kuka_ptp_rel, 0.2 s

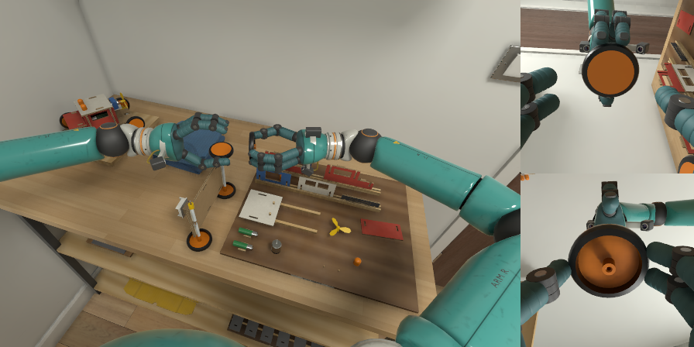R joints 103 83 -74 101 8 48 -7, 524 -83 246, 0 100 -4, -100 0 -1, 58, tips 0 -37 145, 12 38 146, -12 37 146. L joints 110 73 -79 105 15 35 77, 519 -8 249, 0 -100 -1, 0 1 -100, 77, tips 0 48 146, 12 -47 147, -12 -47 147. Torso joints 355. Base. Camera 63 -92 621, 71 0 -71, 3 -100 3

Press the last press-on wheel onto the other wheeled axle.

R: PTP_REL {A1 -0.47, A2 -0.17, A3 0.61, A4 1.02, A5 1.10, A6 -1.23, A7 -0.70}
R: GRIP(43.1)
L: PTP_REL {A1 -0.57, A2 0.17, A3 0.55, A4 0.38, A5 0.38, A6 -0.32, A7 -0.67}
L: GRIP(77.9)
